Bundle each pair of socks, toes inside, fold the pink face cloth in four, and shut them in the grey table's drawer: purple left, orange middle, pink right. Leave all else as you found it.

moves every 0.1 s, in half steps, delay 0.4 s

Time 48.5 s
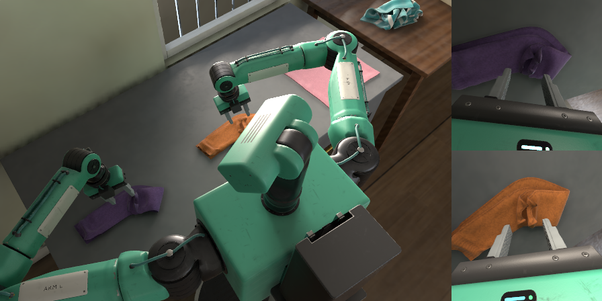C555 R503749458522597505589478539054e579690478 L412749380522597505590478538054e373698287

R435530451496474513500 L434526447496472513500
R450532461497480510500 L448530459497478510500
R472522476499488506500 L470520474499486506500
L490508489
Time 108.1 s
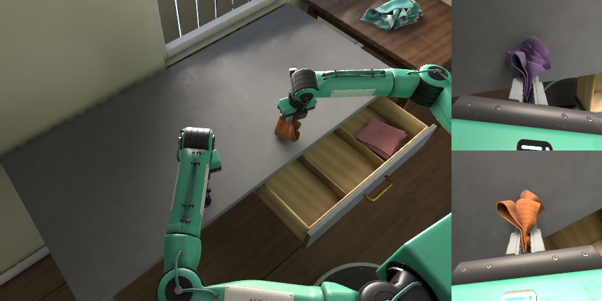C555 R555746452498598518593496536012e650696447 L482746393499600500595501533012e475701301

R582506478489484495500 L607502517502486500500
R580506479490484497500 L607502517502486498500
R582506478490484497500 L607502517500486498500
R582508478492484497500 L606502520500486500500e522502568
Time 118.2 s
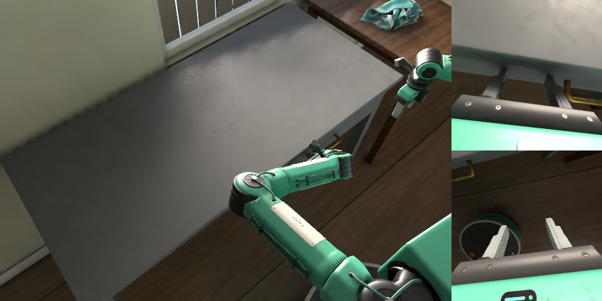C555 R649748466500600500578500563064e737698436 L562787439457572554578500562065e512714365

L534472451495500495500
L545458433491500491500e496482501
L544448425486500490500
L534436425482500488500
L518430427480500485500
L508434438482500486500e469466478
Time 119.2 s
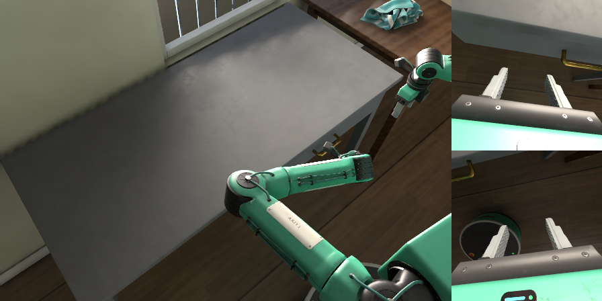C555 R649748466500600500578500563064e737698436 L573772419465583544578500562065e507708362

hold
hold
hold
hold
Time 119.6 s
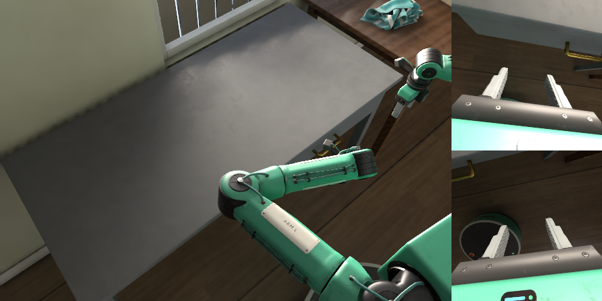C555 R649748466500600500578500563064e737698436 L573764413470587538578500563065e504704360

hold
hold
hold
hold
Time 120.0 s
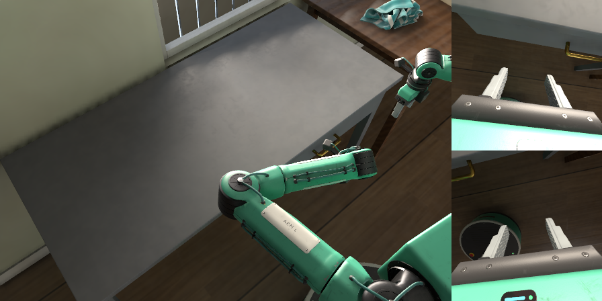C555 R649748466500600500578500563064e737698436 L573765413470587538578500563065e504704360

hold
hold
hold
hold
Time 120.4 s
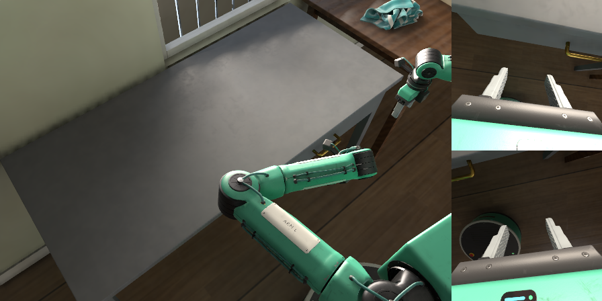C555 R649748466500600500578500563064e737698436 L573765413470587538578500563065e504704360

done
